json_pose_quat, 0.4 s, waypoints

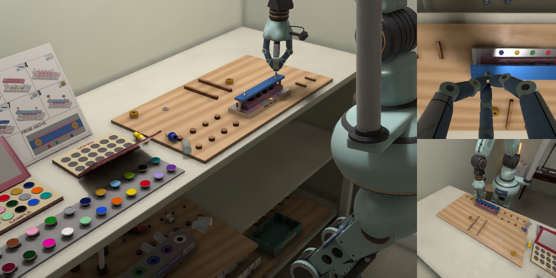R 357 -102 112, 0 0 -100, 50 87 0, 5, tips 0 -8 146, 12 7 147, -9 4 146. Base. Camera -527 1275 779, 56 -66 -50, -77 -64 -1
{"arm": {"position": [0.357, -0.102, 0.112], "rotation": [0.001, -0.259, -0.966, -0.001], "gripper": 0.005, "thumb": [0.000, -0.008, 0.146], "index": [0.012, 0.007, 0.147], "middle": [-0.009, 0.004, 0.146]}, "base": [0.000, 0.000, 0.000]}

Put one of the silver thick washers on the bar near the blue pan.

{"arm": {"position": [0.358, -0.103, 0.100], "gripper": 0.000, "thumb": [0.000, 0.001, 0.141], "index": [-0.001, 0.000, 0.139], "middle": [0.004, -0.002, 0.138]}}
